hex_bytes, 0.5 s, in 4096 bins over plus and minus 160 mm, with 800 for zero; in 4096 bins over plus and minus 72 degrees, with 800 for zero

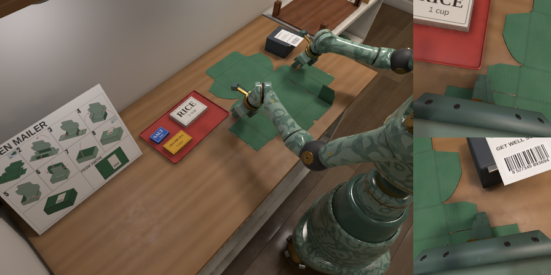R 399 972 1111, -32 88 35, 70 -3 71, 0. L 114 973 820, -37 88 30, 70 5 72, 0. Base. Camera 989, 0 81 59, 100 0 0

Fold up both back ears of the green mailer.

8EB75F63B800800800FF08E889663D800800800FF7800800800
